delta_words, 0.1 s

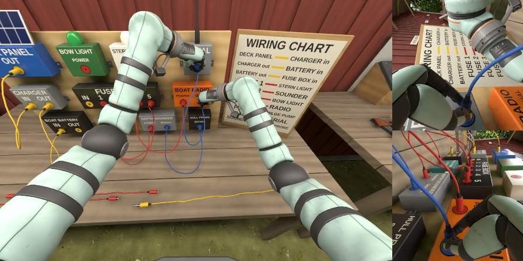R 28 336 517, -16 74 65, -98 -19 -3, 0, tips 14 31 104, 13 50 106, 6 38 52. L 5 191 515, 13 77 63, -98 18 -2, 0, tips 14 -30 103, 14 -49 105, 6 -38 53. Base. Head 0 36. Camera 562, 0 69 72, 100 0 0

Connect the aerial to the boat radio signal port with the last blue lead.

R right 1 down 2 away 7 tipright 5t502531484i507467481m500500500 L left 1 down 2 away 7 tipleft 5 close 1t502472485i505530483m500500500 B500500500 E499499
